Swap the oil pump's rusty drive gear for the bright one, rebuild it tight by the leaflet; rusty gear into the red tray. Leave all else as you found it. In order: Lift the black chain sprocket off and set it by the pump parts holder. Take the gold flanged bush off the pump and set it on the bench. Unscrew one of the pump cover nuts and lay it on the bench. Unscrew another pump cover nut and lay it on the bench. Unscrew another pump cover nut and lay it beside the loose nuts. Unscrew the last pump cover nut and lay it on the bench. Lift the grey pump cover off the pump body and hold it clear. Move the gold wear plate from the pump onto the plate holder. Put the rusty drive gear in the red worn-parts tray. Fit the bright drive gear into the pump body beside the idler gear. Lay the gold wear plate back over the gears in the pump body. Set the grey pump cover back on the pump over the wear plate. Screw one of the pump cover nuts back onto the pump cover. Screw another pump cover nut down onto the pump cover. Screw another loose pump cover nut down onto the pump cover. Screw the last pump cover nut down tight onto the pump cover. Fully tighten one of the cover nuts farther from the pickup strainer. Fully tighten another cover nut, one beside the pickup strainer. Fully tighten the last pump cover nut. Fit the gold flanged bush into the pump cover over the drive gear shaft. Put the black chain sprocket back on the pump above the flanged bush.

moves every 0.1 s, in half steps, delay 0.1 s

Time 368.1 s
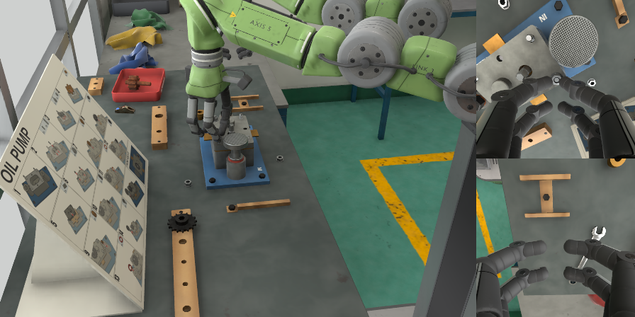C532 R497623569500600500401500487018t518483631i518517630m482517630r482483630e564584537 L485627476500600500474500403004t519510647i518490647m482491647r482509647e556573445

L502500489500442500500t500495500i500501500m500505500r500495500
L502502497500488500500t500495498i500509496m500508497r500492497
L504502505500542500500t500493497i500513495m500512495r500489495
L507502512500582500500i500514494m500512494r500488494
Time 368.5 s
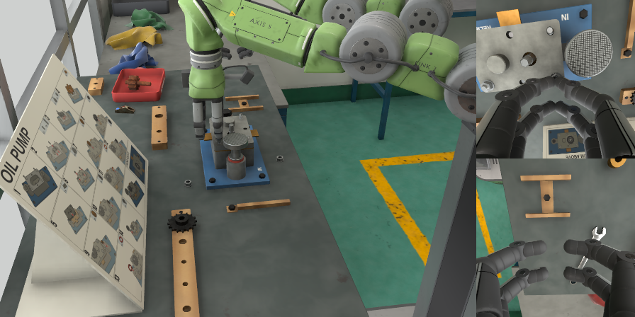C532 R497623569500600500401500487018t518483631i518517630m482517630r482483630e564584537 L485627475500600500495500400000t519506646i518492647m482494647r482506647e556572445

L508502513500600500500t500492496i500514494m500513493r500487493
L511504512500604500500t500491496i500515493m500514493r500486493
L513502509500606500500t500490495i500516492m500515492r500485492
L514502507500600500500
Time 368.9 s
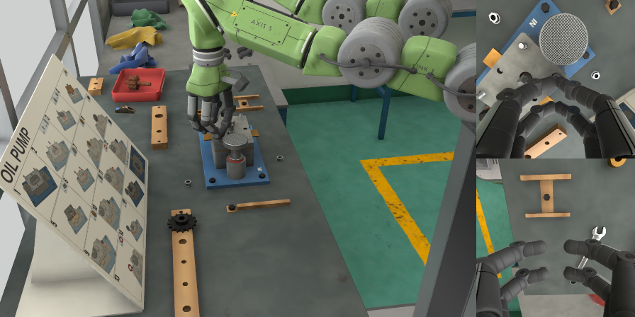C532 R497623569500600500401500487018t518483631i518517630m482517630r482483630e564584537 L487627478500600499425500434000t519506646i518493647m482494646r482505646e557575447

L509502504500562500500t500493496i500512494m500510494r500490494
L503502499502514501500t500500499i500502498m500501498r500499498
L496500495502462501500t500505500i500496500m500494500r500506500
L491500492500422500500t500506501i500495500m500494501r500506501
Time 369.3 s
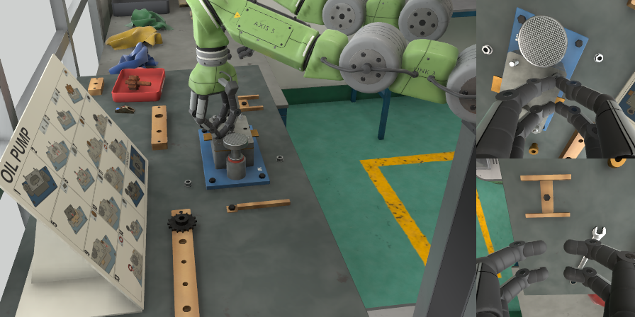C532 R497623569500600500401500487018t518483631i518517630m482517630r482483630e564584537 L488627478500600500416500446000t519507646i518492646m482493646r482507646e557576447

L492498487500402500500i500494501
L493498486502398501500t500499501i500501501m500502501r500498501
L497500483501398503500t500495500i500504500m500505500r500496500
L501500484500404500500t500499500i500505500r500495500
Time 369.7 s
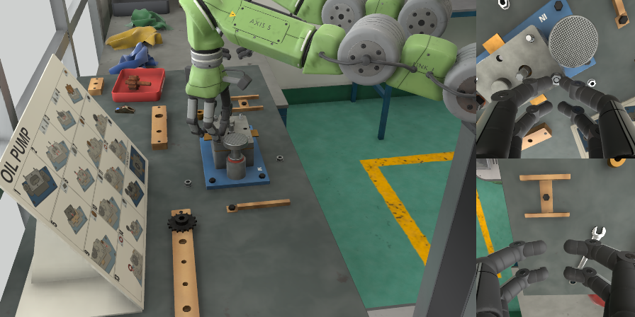C532 R497623569500600500401500487018t518483631i518517630m482517630r482483630e564584537 L485627476500600500465500406006t519511647i518489647m482490647r482510647e556573446

L502500489500442500500m500505500r500495500
L502502497500488500500t500493497i500510496m500509496r500490496
L504502505500542500500t500492497i500511495m500511495r500490495
L505502511500582500500t500491497i500512495m500512494r500489494
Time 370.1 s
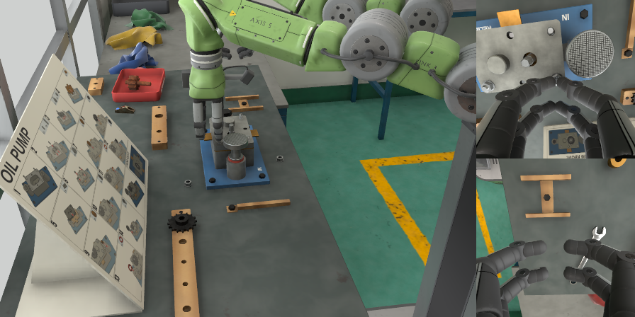C532 R497623569500600500401500487018t518483631i518517630m482517630r482483630e564584537 L485627475500600500488500401000t519507646i518493646m482494647r482506647e556571445

L508502513500600500500t500491497i500512495m500512494r500488494
L511502512500604500500t500491496i500513493m500513493r500487493
L513502509500606500500t500490495i500515492m500515492r500486492
L514502507500600500500r500485492
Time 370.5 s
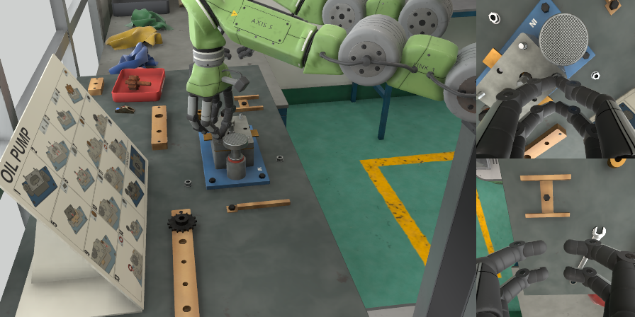C532 R497623569500600500401500487018t518483631i518517630m482517630r482483630e564584537 L487627478500600499424500435000t519506646i518493646m482495646r482506646e557574447

L509502504502562501500t500494497i500511495m500510495r500490495
L503500499502514501500t500501499i500502498m500500499r500499499
L496500495500462500500t500505500i500496500m500494500r500506500
L491500492500422500500t500506501i500495501m500494501r500506501
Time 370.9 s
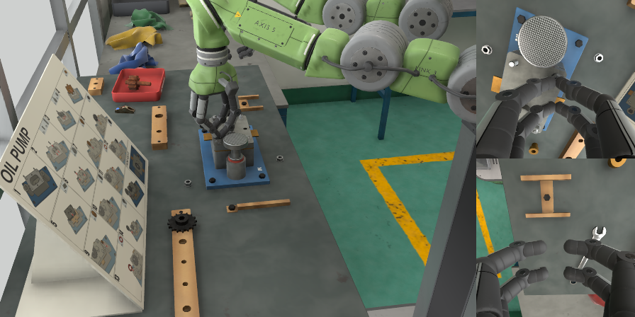C532 R497623569500600500401500487018t518483631i518517630m482517630r482483630e564584537 L488627478500600499416500446000t519507645i518492646m482493646r482507646e557575447

L491498489502402501500i500494501
L493498486502398501500t500499501i500501501m500502501r500498501
L497500483500398500500t500496500i500501500m500505500r500496500
L500500483500404500500t500495500i500501500r500495500
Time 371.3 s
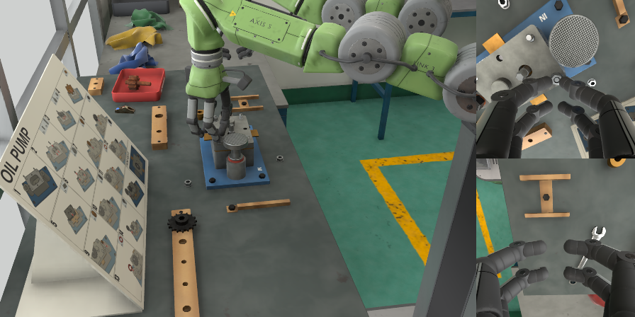C532 R497623569500600500401500487018t518483631i518517630m482517630r482483630e564584537 L485628476500600500465500406006t519511647i518489647m482490647r482510647e557572446

L503500488500438500500t500495500m500505500r500495500
Lt500496498i500507497m500506497r500494497
Lt500494497i500513495m500512495r500489495
Lt500493497i500514495m500513494r500487494
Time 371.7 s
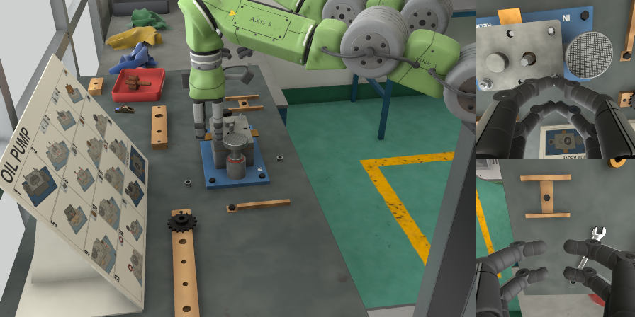C532 R497623569500600500401500487018t518483631i518517630m482517630r482483630e564584537 L485627474500600500502500400000t519506646i518492646m482494646r482506646e557569445

Lt500492497i500514495m500514494r500487494
L503502499502504501500t500491496i500514494m500515493r500486493
L503502499502512501500t500490495i500515493m500516492r500484492
L504502505500546500500t500489495i500516492m500517492r500483492
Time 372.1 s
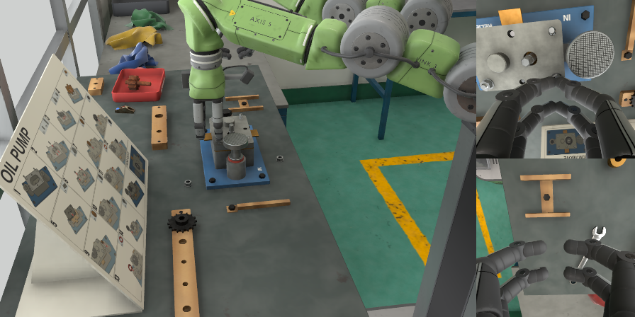C532 R497623569500600500401500487018t518483631i518517630m482517630r482483630e564584537 L485627475500600500500500400000t519506646i518493646m482495646r482506646e557569445

L505502511499582502500t500488494i500518491m500518491r500482491
L508502513499600502500t499487493i500519490m500519489r500481490
L511502512500606500500t499486493i500520490m500520489r500480489
L512502511500606500500t499485492i500521488m500521487r500478488
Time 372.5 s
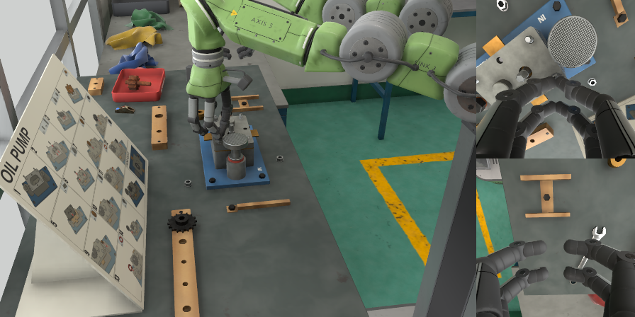C532 R497623569500600500401500487018t518483631i518517630m482517630r482483630e564584537 L486627477500600499446500416000t519506646i518493646m482495646r482506646e557572446

L514502507500598500500i500522488m500521488
L509502504500562500500t500490495i500516492m500515492r500484492
L503500499500516500500t500499498i500504497m500502497r500496497
L496500495502462501500t500505500i500496500m500494500r500505500
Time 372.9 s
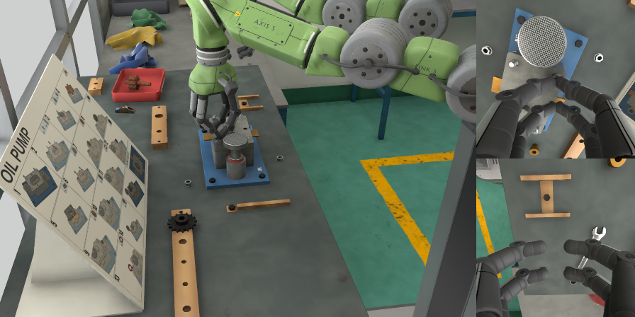C532 R497623569500600500401500487018t518483631i518517630m482517630r482483630e564584537 L488627479500600499410500456000t519506646i518493646m482495646r482506646e558575447

L491500492502422501500t500506500i500495500m500493500r500506500
L492498487502402501500t500506501i500494501
L494498484500398500500t500499501i500500501m500502501r500498501
L497500483500398500500i500504501
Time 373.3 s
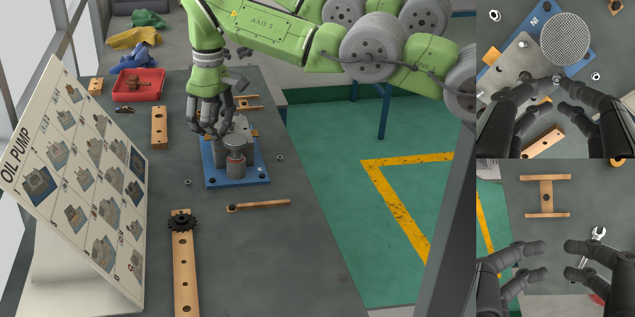C532 R497623569500600500401500487018t518483631i518517630m482517630r482483630e564584537 L486628477500600500448500414008t519512646i518488646m482489646r482511646e557572446

L500500486500404500500t500496500
L502500489500442500500t500499500i500501500m500503500
L502500497500488500500t500494498i500508496m500508496r500492496
L504502505500542500500
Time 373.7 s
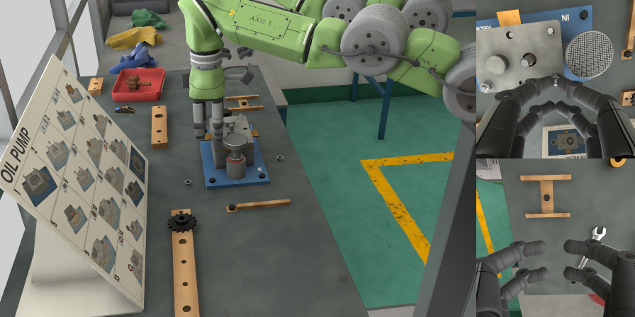C532 R497623569500600500401500487018t518483631i518517630m482517630r482483630e564584537 L485627475500600500499500400002t519509647i518490647m482493647r482507647e557569445

L505502511500582500500t500494498i500510496m500509496r500491496
L508502513502600501500t500494498i500509496m500509496r500490496
L511502512502604501500t500494497i500511495m500511495r500489495
L514502512500606500500t500493497i500512495m500512495r500488495
